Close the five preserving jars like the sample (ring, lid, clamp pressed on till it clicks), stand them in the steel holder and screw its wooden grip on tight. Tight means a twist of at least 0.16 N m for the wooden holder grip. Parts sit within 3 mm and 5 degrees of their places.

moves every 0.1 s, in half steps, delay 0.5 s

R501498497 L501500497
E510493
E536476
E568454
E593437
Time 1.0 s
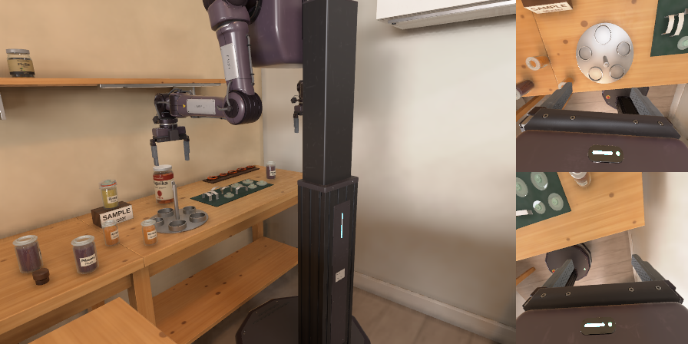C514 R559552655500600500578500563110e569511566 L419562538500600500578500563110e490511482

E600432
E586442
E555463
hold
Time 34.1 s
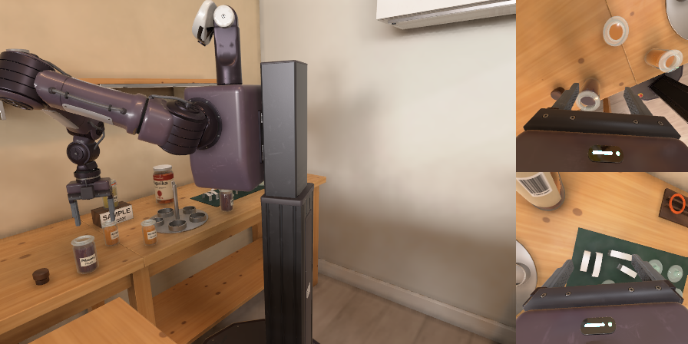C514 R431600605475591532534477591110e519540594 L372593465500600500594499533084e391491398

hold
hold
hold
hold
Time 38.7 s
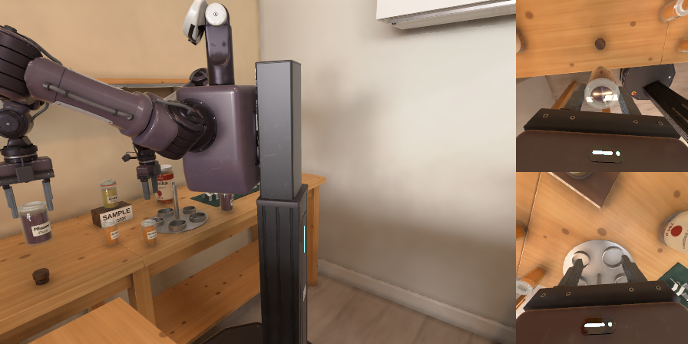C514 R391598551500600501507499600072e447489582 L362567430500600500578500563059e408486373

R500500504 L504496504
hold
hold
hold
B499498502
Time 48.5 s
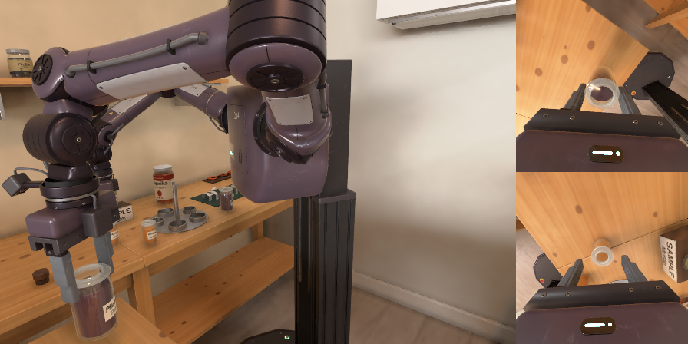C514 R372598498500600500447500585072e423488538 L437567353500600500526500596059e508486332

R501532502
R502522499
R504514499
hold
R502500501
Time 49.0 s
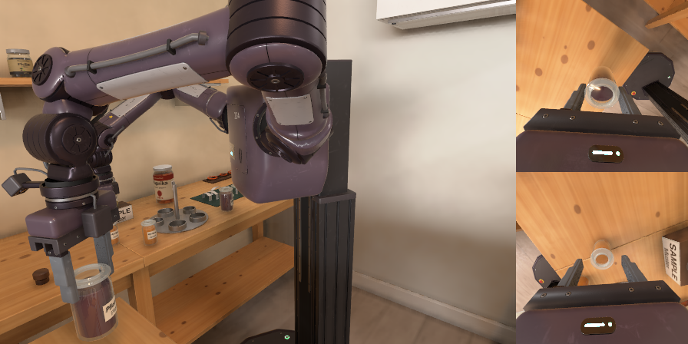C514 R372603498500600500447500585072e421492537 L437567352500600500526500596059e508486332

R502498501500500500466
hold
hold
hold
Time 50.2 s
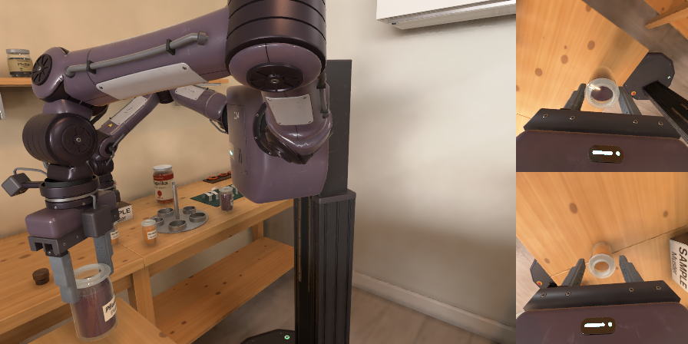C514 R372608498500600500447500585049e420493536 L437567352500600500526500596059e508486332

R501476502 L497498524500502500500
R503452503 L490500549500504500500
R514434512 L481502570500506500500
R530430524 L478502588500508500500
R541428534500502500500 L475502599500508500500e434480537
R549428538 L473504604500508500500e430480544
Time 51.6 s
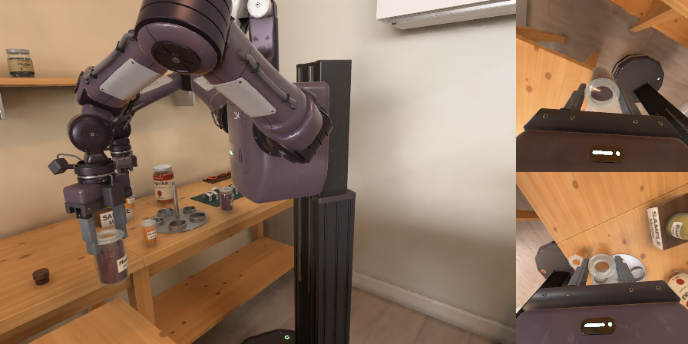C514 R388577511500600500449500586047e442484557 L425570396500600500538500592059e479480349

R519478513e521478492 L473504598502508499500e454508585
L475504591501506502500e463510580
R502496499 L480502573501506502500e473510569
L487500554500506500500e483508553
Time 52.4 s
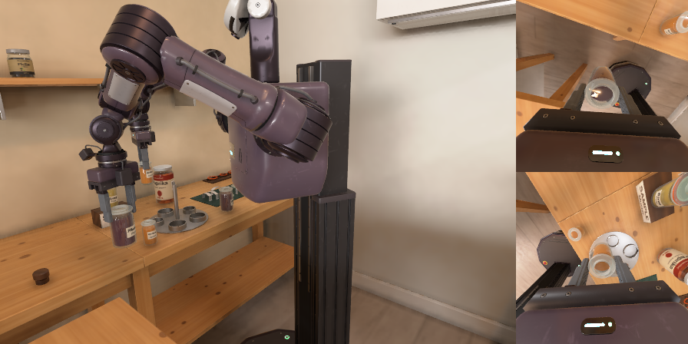C514 R399562521500600500450500587047e460474561 L411573439500600500549500587059e457482383

hold
hold
L503496497
hold
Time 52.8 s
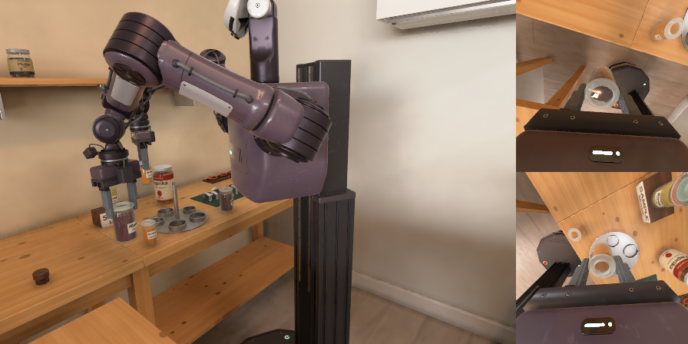C514 R399562521500600500450500587047e460474561 L411573442500600500551500586059e456482386

hold
hold
hold
B497497499
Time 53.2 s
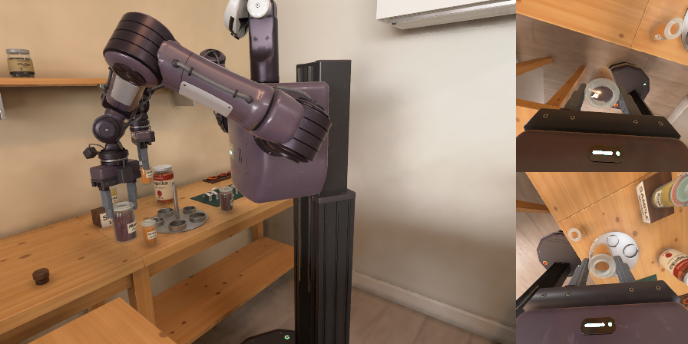C514 R399562521500600500450500587047e460474561 L410573442500600500551500586059e456482386

B493493498
L506496500 B488487497
B483482496
B478477494
L503496501 B473473493
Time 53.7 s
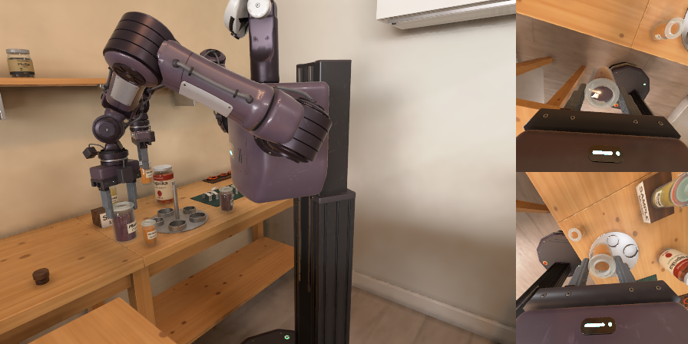C514 R399562521500600500450500587047e461474562 L410573442500600500551500586059e456482387

B469468492
B465464491
B462461490
B458458489
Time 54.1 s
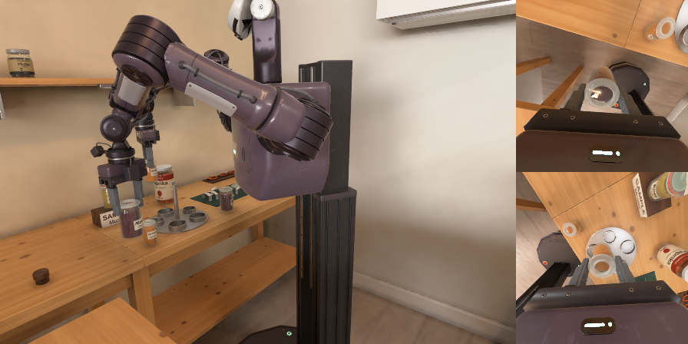C514 R403562530500600500451500587047e467474572 L414573451500600500551500586059e460482397

B456455488
B454453488
B452451487
B450450487
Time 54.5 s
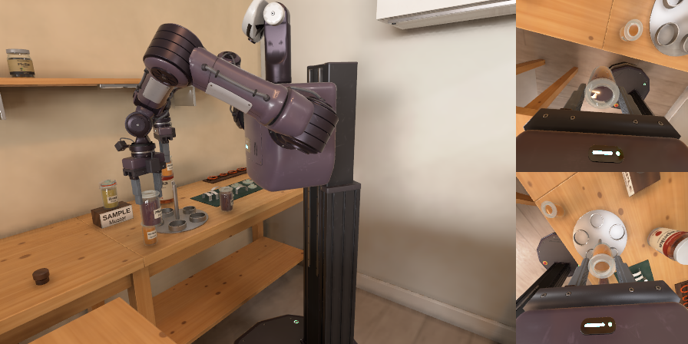C514 R414562551500600500453500588047e479474593 L423573472500600500554500584059e467482418

B450449487
B450449487
B451450487
B452451487
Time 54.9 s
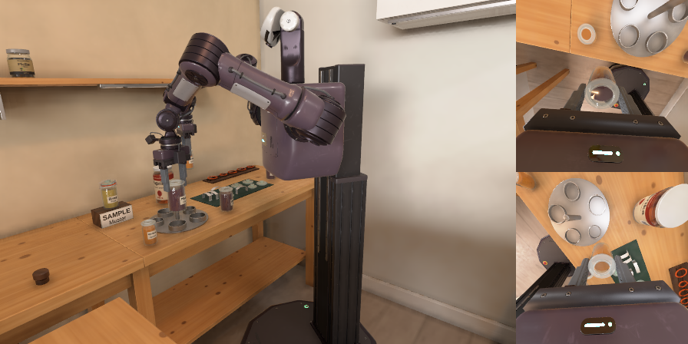C514 R430562580500600500456500590047e496474620 L435573501500600500557500582059e478482446

B453453488
B455454489
B458457489
B461460489
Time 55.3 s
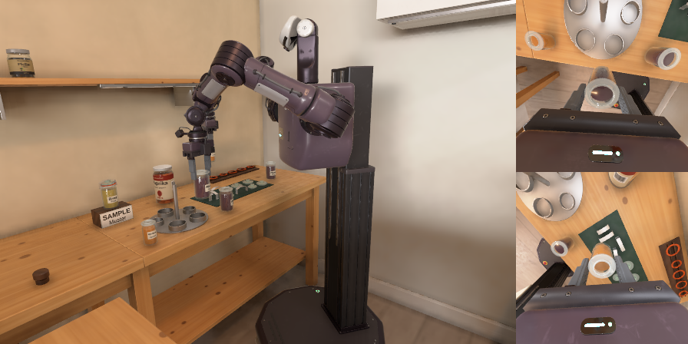C514 R449562612500600500460500592047e516474649 L451573533500600500560500580059e492482476

B464463490
B468467492
B472471493
B476476494
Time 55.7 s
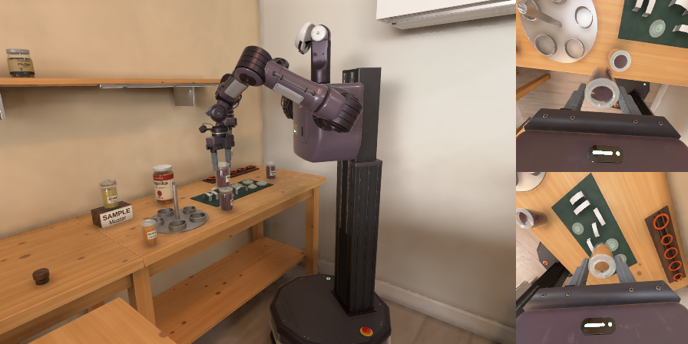C514 R467562641500600500463500593047e535474674 L466573562500600500563500578059e505482502

B481481495
B486486496
B491490497
B496495499
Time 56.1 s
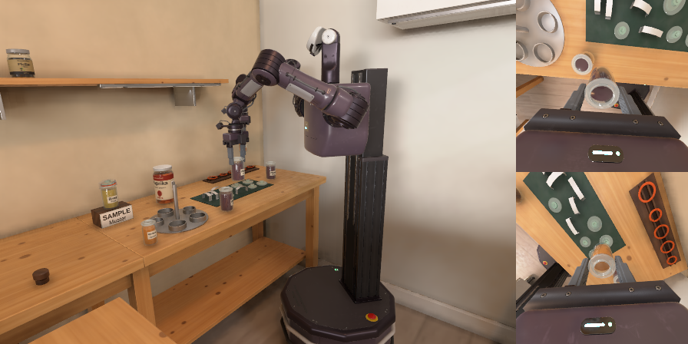C514 R481562662500600500466500594047e550474693 L479573583500600499565500576059e515482521

hold
hold
hold
hold
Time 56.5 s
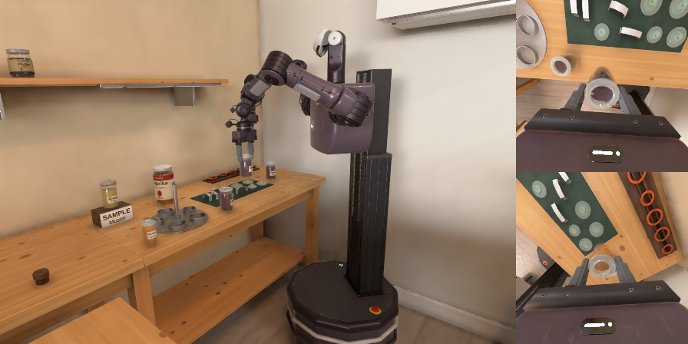C514 R489562673500600500467500595047e557474701 L485573593500600500566500575059e519482530

hold
hold
hold
hold
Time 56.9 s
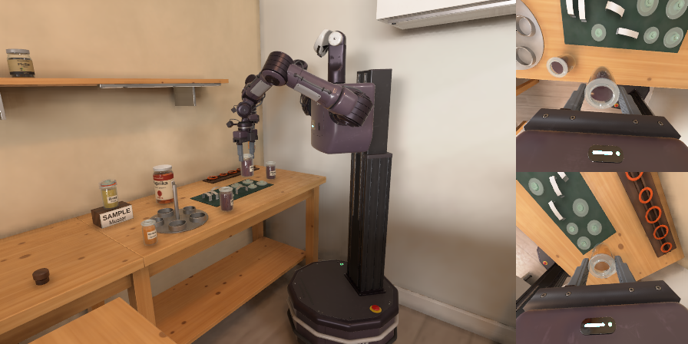C514 R489562673500600500468500595047e557474701 L485573594500600500566500575059e520482530

L504520503
L505544509
L505568513
L504580516
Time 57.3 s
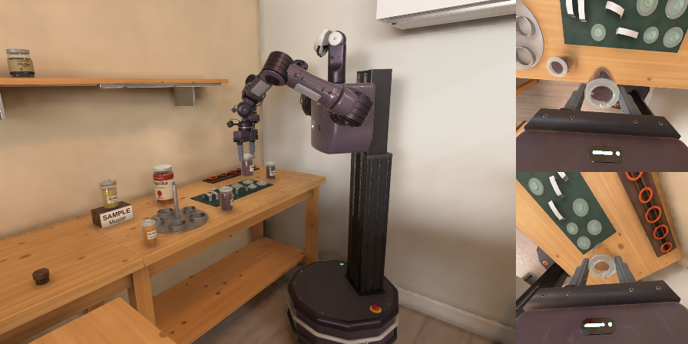C514 R490562674500600500468500595047e557474701 L486573594500600500566500575059e520482530

L506574515
L506554511e491530521
L505526504
L503504501
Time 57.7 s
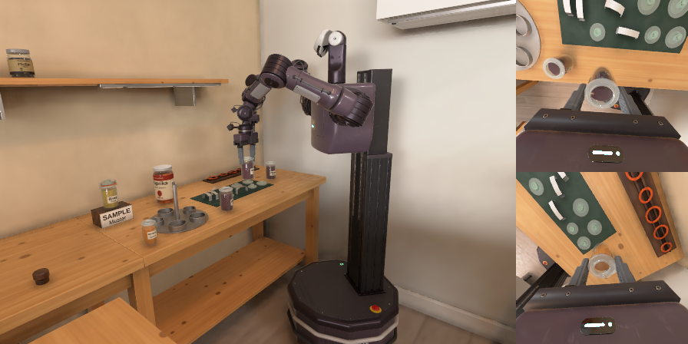C514 R490562673500600500468500595047e557474701 L486580596500600500566500575059e517487533

hold
hold
hold
L503514496503500501500
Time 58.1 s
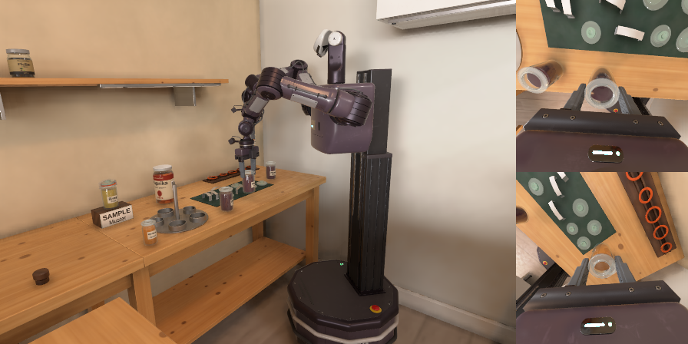C514 R489562673500600500468500595047e557474701 L486595599500600499566500575059e514495537

L503528496
L503530496
L502524499
L504518500
L502510499
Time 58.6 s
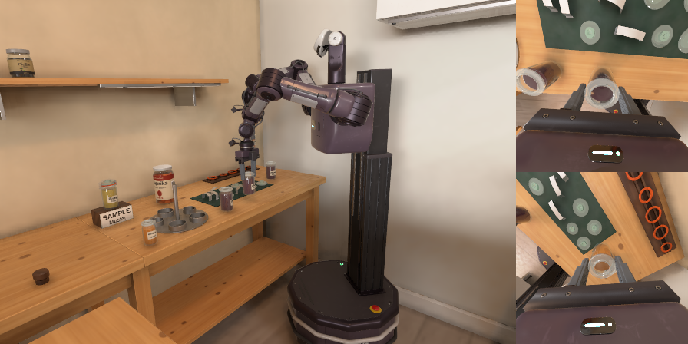C514 R489562673500600500468500595047e557474701 L486596599500600500566500575059e514495536

L502504499
hold
hold
L503500496500500500514
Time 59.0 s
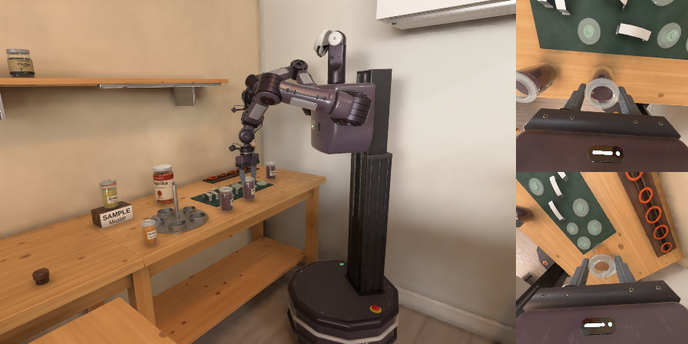C514 R489562673500600500468500595047e557474701 L486603599500600501566500575059e513499537

hold
hold
hold
hold
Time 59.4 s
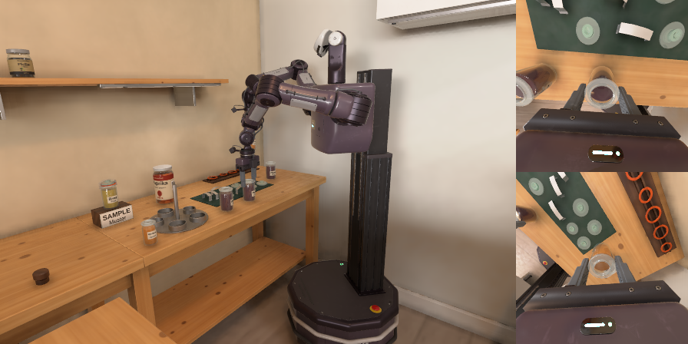C514 R489562673500600500468500595047e557474701 L486604599500600500566500575059e513500537

L502498499
R504498495 L503494501
R509510482500496500500 L503474501
R512524462500492500500 L502450499
R517536442500488500500 L502422495e514452493
R521544428500486500500 L504404486e518442484
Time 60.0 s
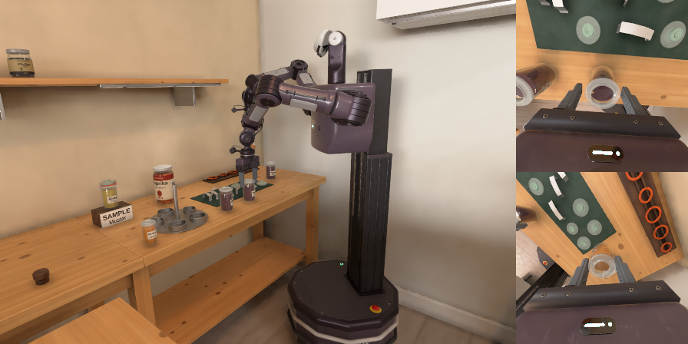C514 R489562673500600500468500595047e557474701 L486604598500600500566500575073e513500537

R523552420500484500500 L505418450500494500500e517452450
R523554415498482501500 L509444409500486500500e517466416
R523556411498482501500 L509464384500482500500e521476398
R523556411501482502500 L510474377499484498500e527484397
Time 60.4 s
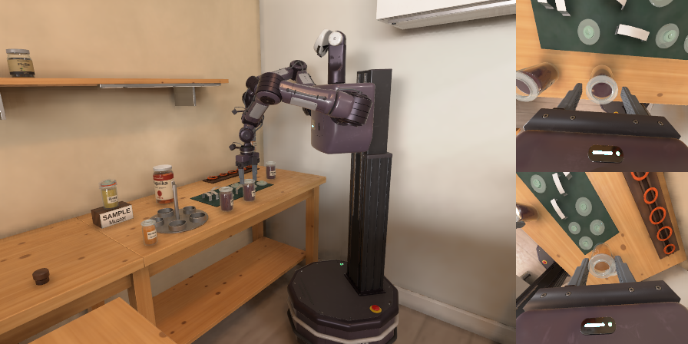C514 R491566668500600500464500593047e554475701 L486597599500600500566500575073e515494535

R525556414500482500500e417508453 L512480376499484498500e535488400
R523556415498482501500e412534461 L513480378499482498500e544490402
R522554418498484501500e412542458 L513480378500482500500e550494406
R522550425498484501500e419546454 L511480379500484500500e555498412
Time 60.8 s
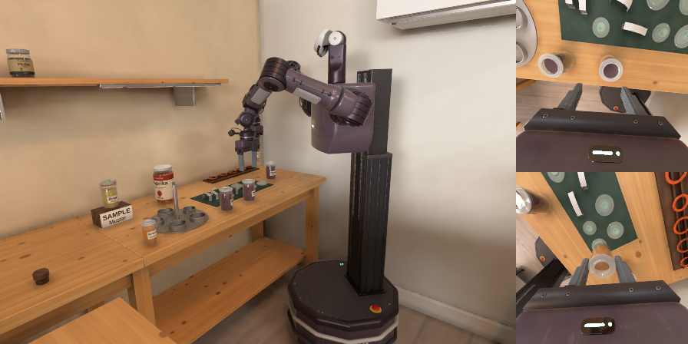C514 R495578651500600500452500588047e542475696 L487581585499600501561500579073e519485518

R517540439498486501500e437534454 L512480376499482498500e560500421
R514528454500490500500e456520455 L513480378499482498500
R509512475e476508472 L513478378498484501500
R504502491e493502490 L512478381498484501500
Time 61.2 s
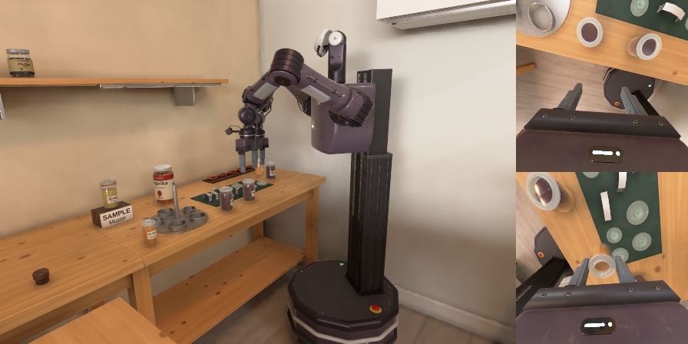C514 R500591632500600501441499581047e523479686 L489576558500600501550500587073e529483495

Re499500498 L510480386497484499500
L509482396499484498500
L507484415499486498500e539506475
L506488434497490499500e529488491
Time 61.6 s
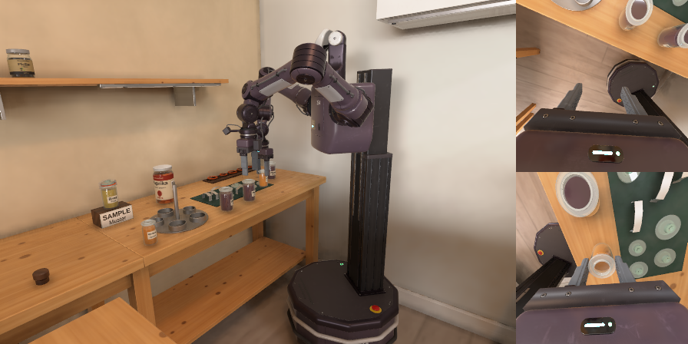C514 R504599620500600500434500575047e513484677 L492572531500600501538499592073e545483478

L504492464
hold
hold
R501498502
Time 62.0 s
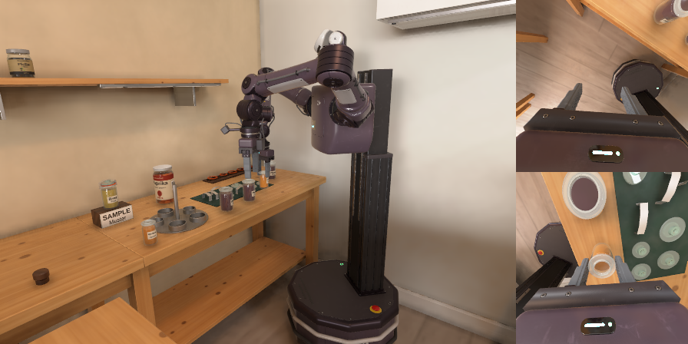C514 R504599619500600500434500575047e513484677 L494568507500600501527499596073e557486469

hold
hold
hold
L502498504
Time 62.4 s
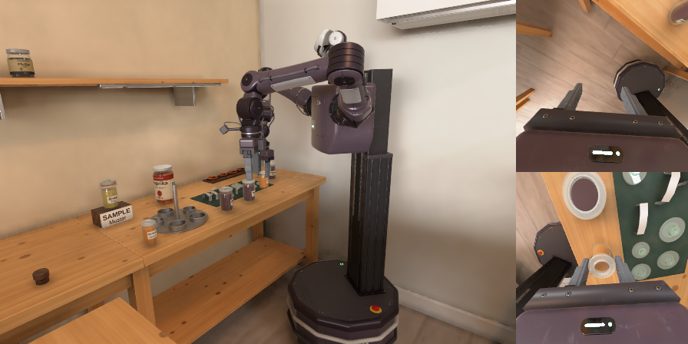C514 R504599619500600500434500575047e513484677 L494567501500600500524500597073e559485468

hold
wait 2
R501516502
R501532502
R501534502
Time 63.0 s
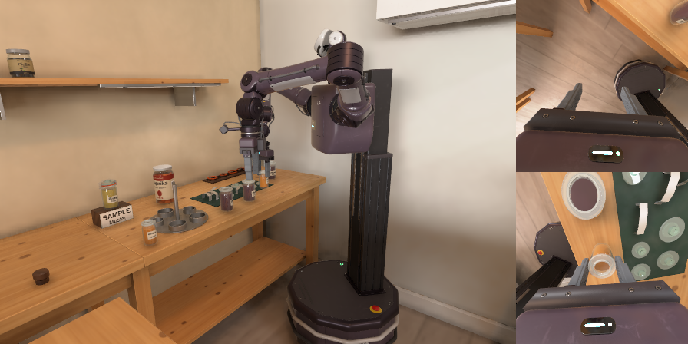C514 R504599619500600500434500575047e513484677 L494567501500600500524500597073e559485468

R501526502498500501500
R503518501
R503512501
hold
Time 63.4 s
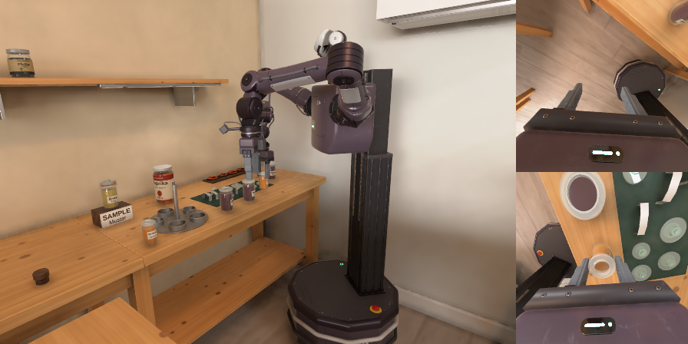C514 R504603619500600500434500575047e511486676 L494567501500600500524500597073e559485468

hold
hold
hold
R503500501500500500514
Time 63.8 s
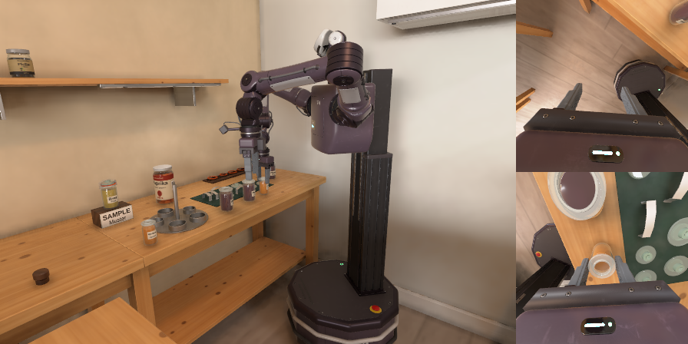C514 R504608619500600500434500575047e509489675 L494567501500600500524500597073e559485468

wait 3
R501500502
hold
R501486502
R503464501
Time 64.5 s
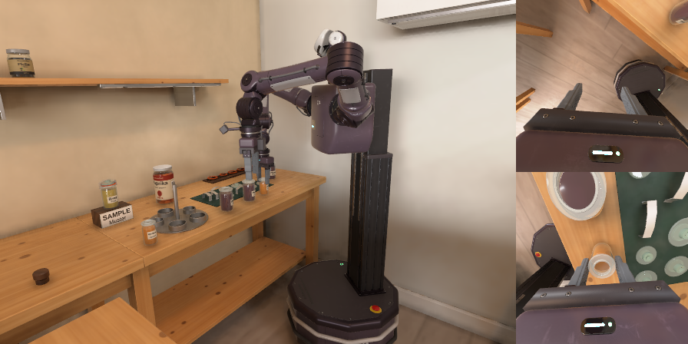C514 R504608619500600500434500575052e509489675 L494567501500600500524500597073e559485468

R501434502
R503406505
R506412533500512500460
R513446581500532500460
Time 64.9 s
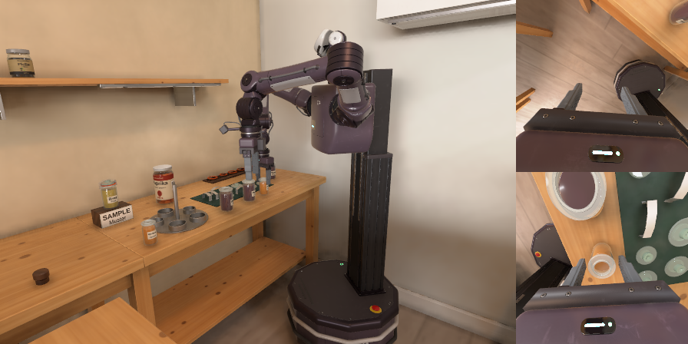C514 R504608619500600500434500575061e509489675 L494567501500600500524500597073e559485468

R518478615500544500460
R519496626499546498500e604572612
R518504608502540499500e590586588
R515504567504526498472
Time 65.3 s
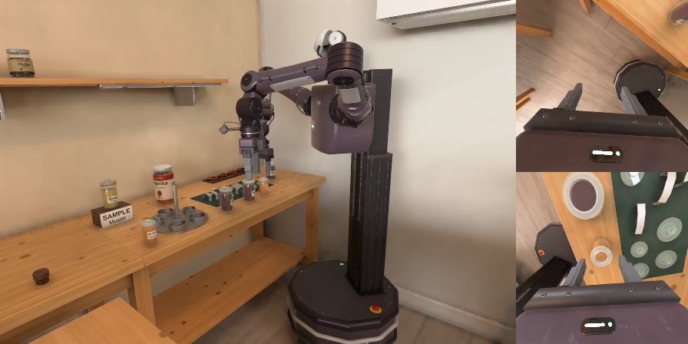C514 R504592621499600500435500576061e520480684 L494567501500600500524500597073e559485468

R509500538504514498500
R506500529503510501500
R506500529503510501500
R509500529502510499500e523528513
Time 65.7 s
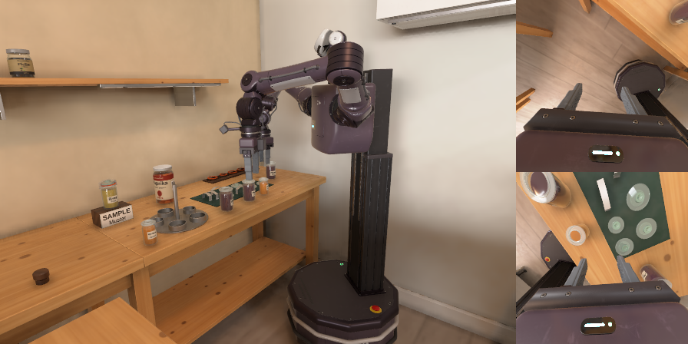C514 R507588644500600498461502592041e542495708 L494567501500600500524500597073e559485468

R507500530502510499500e523514510
R505500527500510500500e522502504
R507500526500510500500e523490501
R507498530501512502500e533476503
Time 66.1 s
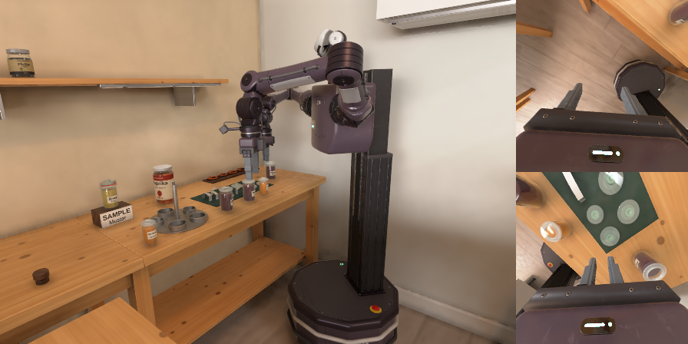C514 R508588652500600499472501596020e549505713 L494567501500600500524500597073e559485468

R511500551503518501500
R518500572502526499500
R519500583499532498500
R517500597498538501500
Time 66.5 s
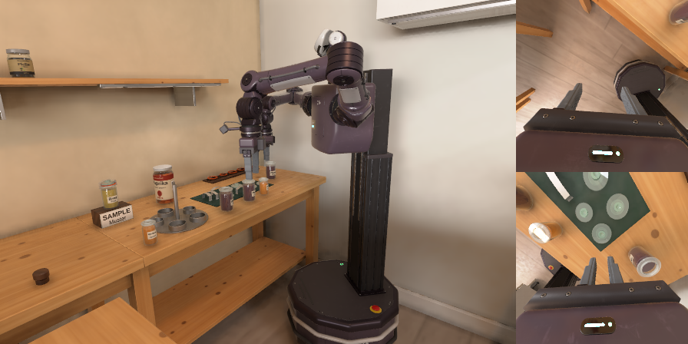C514 R509588658500600499479501598020e555507714 L494567501500600500524500597073e559484468

R519502617500544500500
R521502627500548500500
R521504627500548500500
R521514625500548500500
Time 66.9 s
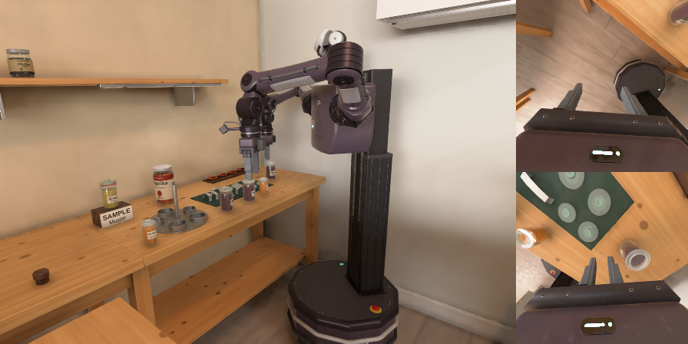C514 R511589671500600500495500600020e568490711 L494567501500600500524500597073e559485468

R520530620502546499500
R520544616502544499500
R519554610503542501500
R518558603503540501500
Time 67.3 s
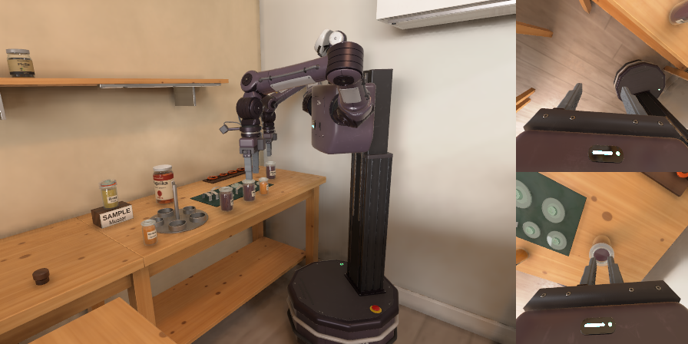C514 R515589696500600499529501596020e579481706 L494567501500600500524500597073e559485469

R517556597500538500500
R514548578500532500500
R510540558503524501500
R505524531503512501500
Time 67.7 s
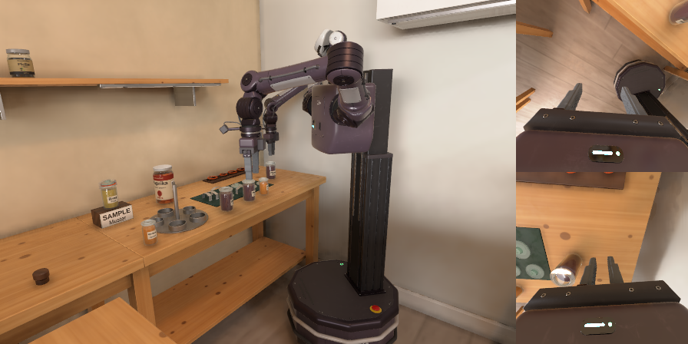C514 R519597723501600499560500580020e578485708 L494567501500600500524500597073e559485469

R503508510
R502498499
hold
hold
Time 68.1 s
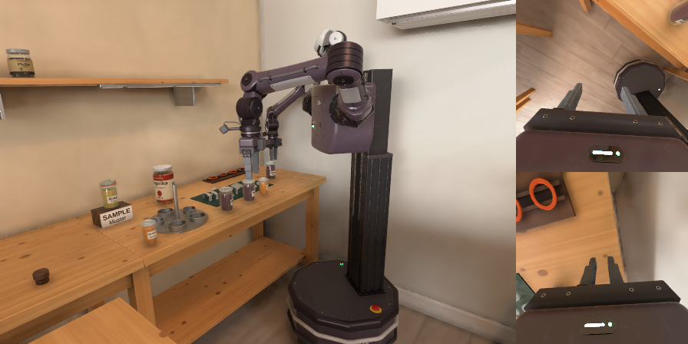C514 R522609743500600499579500562020e573493712 L494567501500600500524500597073e559485468

hold
hold
R500498496
hold
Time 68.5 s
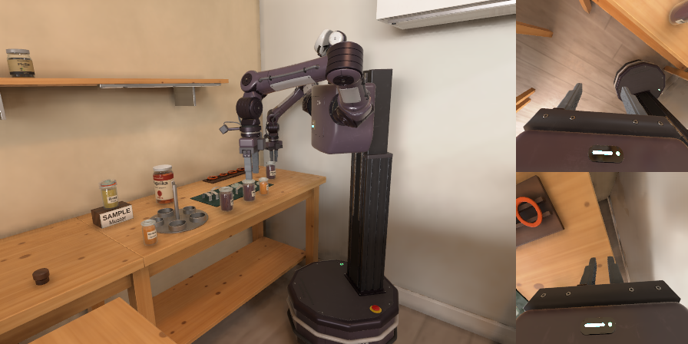C514 R522611745500600500581500559020e572494713 L494567501500600500524500597073e559485468

R501498497500502500500
hold
hold
B499499502
R502498499 B495497512
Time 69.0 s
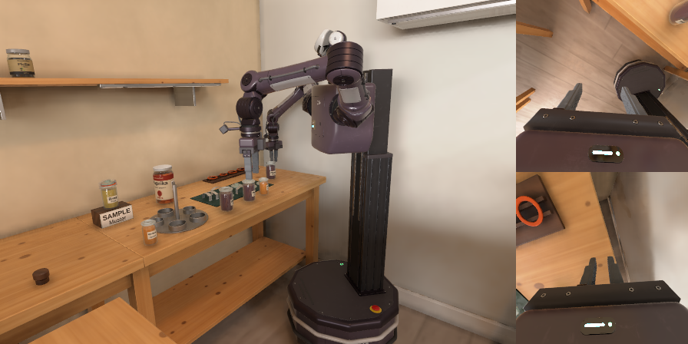C514 R522611745500600500581500559020e572494713 L494567501500600500524500597073e559485468

B489493528
B483489544
B478485556
B475483564
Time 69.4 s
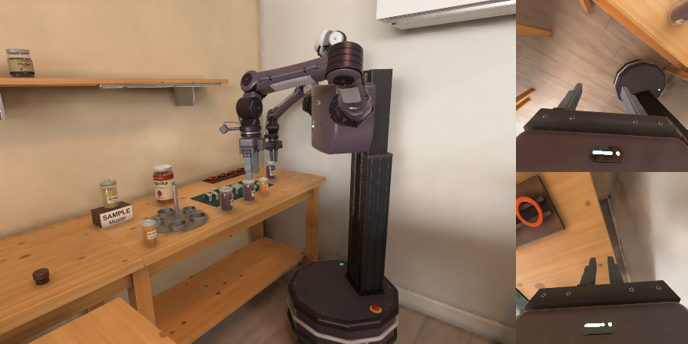C514 R522611745501600500581500559020e572494713 L494567501500600500524500597073e559485469

B474482568
B474482567
B476483563
B479486555
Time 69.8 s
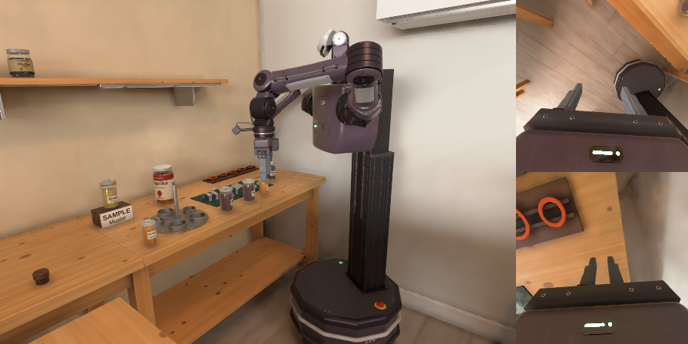C514 R509611740500600500573500568020e563494715 L512567495500600500512500599073e580485471

B484489542
B490493527
B496497511
hold
